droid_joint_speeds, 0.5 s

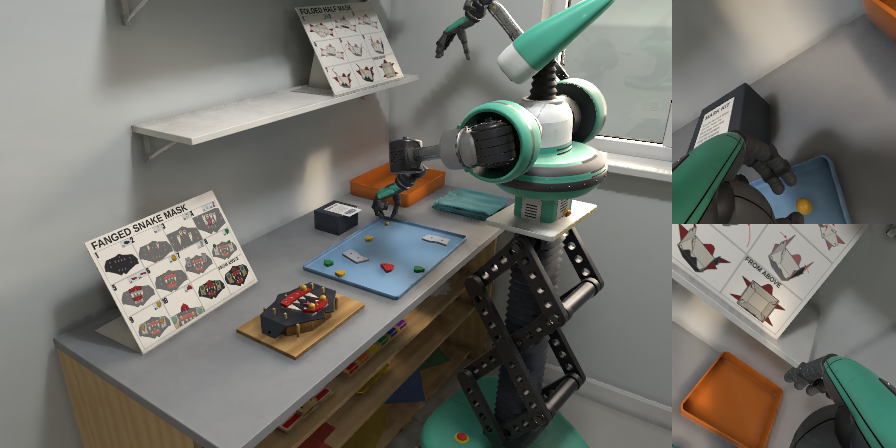R joints 106 53 -53 80 -104 103 -164, 509 -334 569, 0 0 -100, 99 10 0, 96, tips 15 -12 123, 21 106 124, 4 106 125, -13 107 122, -28 104 102. L joints 75 1 -106 62 43 -72 103, 554 -40 45, 1 0 -100, -92 -40 0, 24, tips 15 -28 124, 24 -66 125, 6 -67 125, -10 -40 66, -22 -39 59. Torso joints 353. Base. Camera -637 1414 827, 65 -65 -40, -71 -70 -2

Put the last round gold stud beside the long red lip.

[0.00, 0.00, 0.00, 0.00, 0.00, 0.00, 0.00, 0.00, 0.000, 0.000, 0.000, 0.000, 0.000, 0.000, 0.000, 0.000, 0.000, 0.000, 0.000, 0.000, 0.000, 0.000, 0.000, -0.07, -0.03, -0.02, -0.09, -0.05, 0.06, 0.01, 0.75, 0.000, 0.000, 0.000, 0.000, 0.000, 0.000, 0.000, 0.000, 0.000, 0.000, 0.000, 0.000, 0.000, 0.000, 0.000, 0.000, 0.000, 0.000, 0.000]
